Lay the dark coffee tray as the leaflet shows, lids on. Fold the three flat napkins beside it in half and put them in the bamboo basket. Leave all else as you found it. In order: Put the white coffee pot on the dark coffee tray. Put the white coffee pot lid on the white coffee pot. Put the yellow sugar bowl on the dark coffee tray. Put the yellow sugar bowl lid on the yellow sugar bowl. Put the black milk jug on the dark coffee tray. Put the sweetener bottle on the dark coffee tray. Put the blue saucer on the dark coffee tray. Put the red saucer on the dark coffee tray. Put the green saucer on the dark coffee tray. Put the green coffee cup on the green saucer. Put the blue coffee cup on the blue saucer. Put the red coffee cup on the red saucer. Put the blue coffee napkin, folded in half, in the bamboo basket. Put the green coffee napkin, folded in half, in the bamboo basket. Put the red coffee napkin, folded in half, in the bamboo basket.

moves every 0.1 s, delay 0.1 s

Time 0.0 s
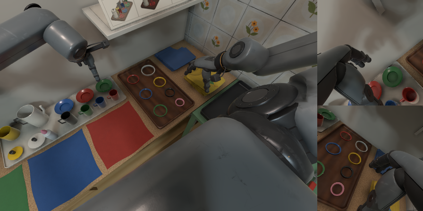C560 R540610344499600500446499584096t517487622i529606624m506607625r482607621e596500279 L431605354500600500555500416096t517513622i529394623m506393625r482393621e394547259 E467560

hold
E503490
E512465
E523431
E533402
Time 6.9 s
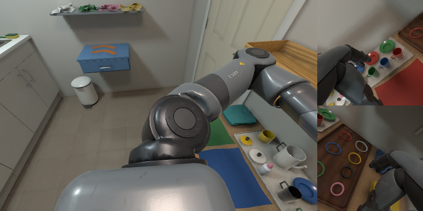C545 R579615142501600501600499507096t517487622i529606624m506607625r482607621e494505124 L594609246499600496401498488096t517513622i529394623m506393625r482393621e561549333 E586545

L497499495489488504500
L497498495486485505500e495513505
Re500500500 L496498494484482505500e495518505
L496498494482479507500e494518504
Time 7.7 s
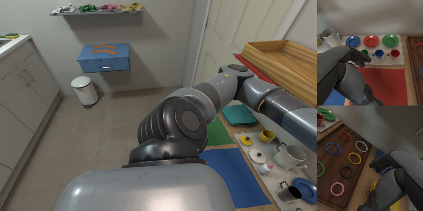C545 R579615142501600501600499507096t517487622i529606624m506607625r482607621e494505124 L591607240498586449424465444096t517513622i529394623m506393625r482393621e556561337 E586545

L501494504476464514500e484525506
L502494509477461515500e482526506
L502495514477459516500e479525506
L502496518477457518500e476525507
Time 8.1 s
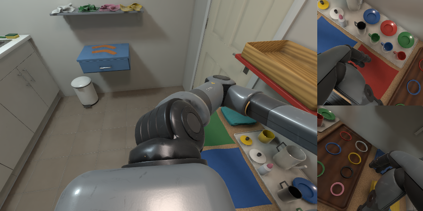C545 R579615142501600501600499507096t517487622i529606624m506607625r482607621e494505124 L592603242518565426472432433096t517513622i529394623m506393625r482393621e550572340 E586545

L501498522478455520500e474525507
L500500526479454521500e472524505
L498501530481453522500e469522507
L496503534482453523500e467520505
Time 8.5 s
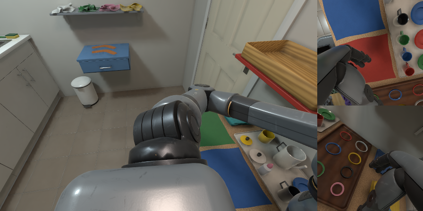C545 R579615142501600501600499507096t517487622i529606624m506607625r482607621e494505124 L594602252551552431534415461096t517513622i529394623m506393625r482393621e538583343 E586545

L493505536483453524500e466518505
L489506537484453525500e465516504
L486506536485454525500e465513503
L484507536486455526500e464511503
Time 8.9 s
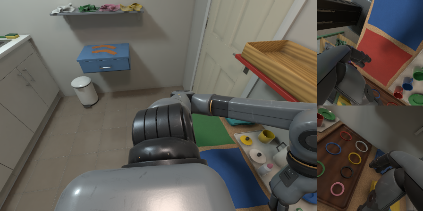C545 R579615142501600501600499507096t517487622i529606623m506607625r482607621e494505124 L590605271570563466572436529096t517513622i529394623m506393625r482393621e519592345 E586545

L481506535487457525500e464507502
L479505534489458525500e465506501
L478504531490461525500
L477503528491463524500
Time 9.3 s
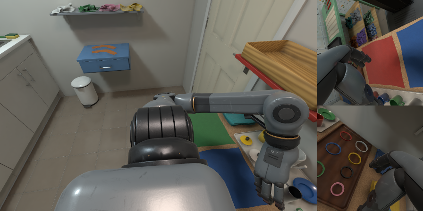C545 R579615142501600501600499507096t517487622i529606624m506607625r482607621e494505124 L582607285558581490558467574096t517513622i529394623m506393625r482393621e507595346 E586545

L477501526492465522500
L478500523493468520500
L480499520494471519500
L481499518494474518500
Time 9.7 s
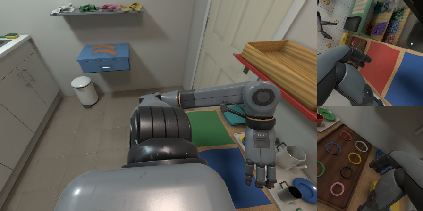C545 R579615142501600501600499507096t517487622i529606624m506607625r482607621e494505124 L571608296531595503521491597096t517513622i529394623m506393625r482393621e494595346 E586545

L483498515495477515500
L486497512496481513500
L488497510497484511500
L490498508498487509500
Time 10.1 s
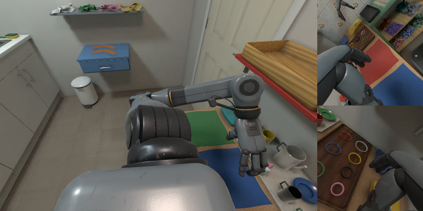C545 R579615142501600501600499507096t517487622i529606624m506607625r482607621e494505124 L563607302508600502489499599096t517513622i529394623m506393625r482393621e485594345 E586545

L493498506498491506500
L496499503499494504500
hold
hold
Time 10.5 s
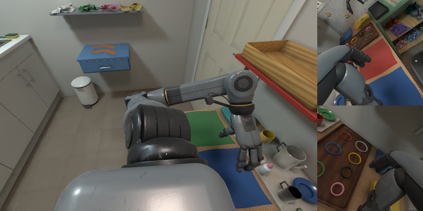C545 R579615142501600501600499507096t517487622i529606624m506607625r482607621e494505124 L560606304500600500476500597096t517513622i529394623m506393625r482393621e481593344 E586545

L500500500
B500500504
B499500512
B499500518
B499500514
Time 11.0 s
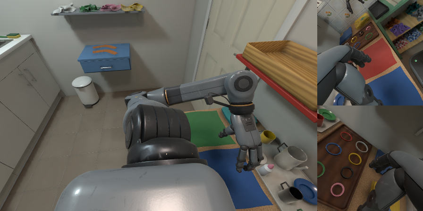C545 R579615142501600501600499507096t517487622i529606624m506607625r482607621e494505124 L560606304500600500477500597096t517513622i529394623m506393625r482393621e481593344 E586545

L500500501
B500500500
B500500501
B500500504
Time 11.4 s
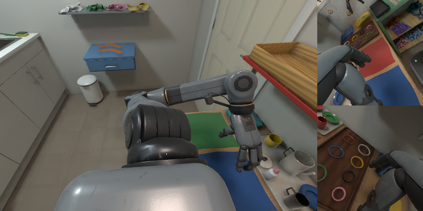C545 R579615142501600500600499507096t517487622i529606623m506607625r482607621e494504124 L560606304500600500477500597096t517513622i529394623m506393625r482393621e481593344 E586545

B500500507
B500500509
B499500510
B499500511
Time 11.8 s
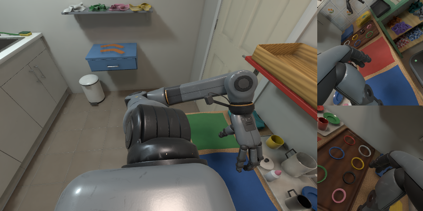C545 R579615142501600500600499507096t517487622i529606623m506607625r482607621e495505124 L560606304500600500477500597096t517513622i529394623m506393625r482393621e481593344 E586545

B499500512
B500500513
B500500514
B499500515
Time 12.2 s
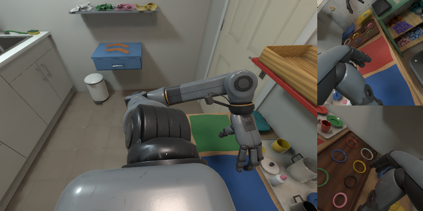C545 R579615142501600501600499507096t517487622i529606623m506607625r482607621e494505124 L560606304500600500477500597096t517513622i529394623m506393625r482393621e481593344 E586545

B499500516
B499500517
B499500517
B499500517
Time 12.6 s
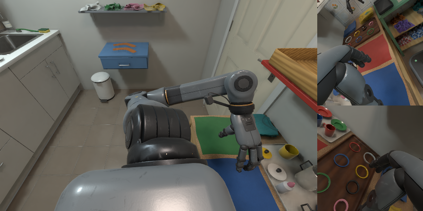C545 R579615142501600501600499507096t517487622i529606623m506607625r482607621e494505124 L560606304500600500477500597096t517513622i529394623m506393625r482393621e481593344 E586545

B499500517
B499500518
B499500518
B499500518
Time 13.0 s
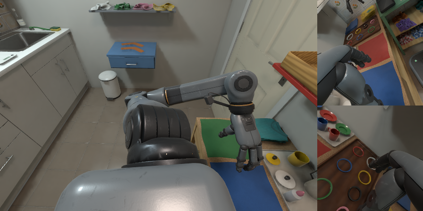C545 R579615142501600501600499507096t517487622i529606623m506607625r482607621e494505124 L560606304500600500477500597096t517513622i529394623m506393625r482393621e481593344 E586545

B499500517
B499500517
B499500517
B499500516
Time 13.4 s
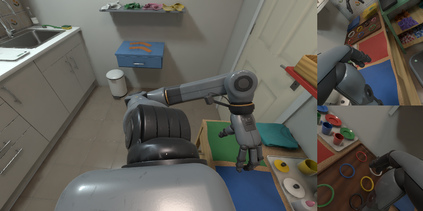C545 R579615142501600500600499507096t517487622i529606623m506607625r482607621e494504124 L560606304500600500477500597096t517513622i529394623m506393625r482393621e481593344 E586545

B500500515
B500500514
B499500513
B499500512
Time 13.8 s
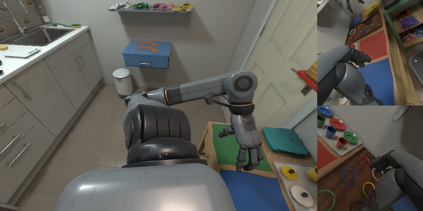C545 R579615142501600500600499507096t517487622i529606623m506607625r482607621e495504124 L560606304500600500477500597096t517513622i529394623m506393625r482393621e480593344 E586545

B499500511
B500500510
B500500508
B500500506
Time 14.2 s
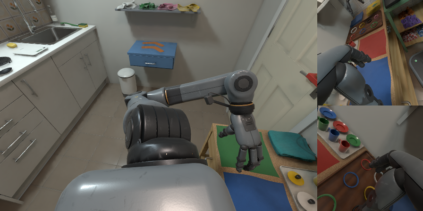C545 R579615142501600500600499507096t517487622i529606623m506607625r482607621e495505124 L560606304500600500477500597096t517513622i529394623m506393625r482393621e481593344 E586545

B499500505
B499500504
hold
hold
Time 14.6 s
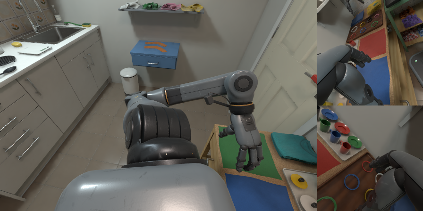C545 R579615142501600500600499507096t517487622i529606623m506607625r482607621e494504124 L560606304500600500477500597096t517513622i529394623m506393625r482393621e481593344 E586545

hold
hold
hold
hold
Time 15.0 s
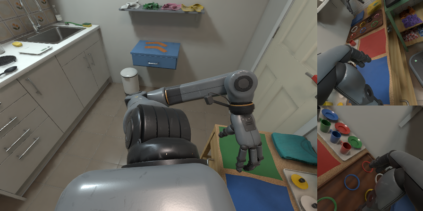C545 R579615142501600500600499507096t517487622i529606623m506607625r482607621e494505124 L560606304500600500477500597096t517513622i529394623m506393625r482393621e481593344 E586545

hold
hold
hold
hold
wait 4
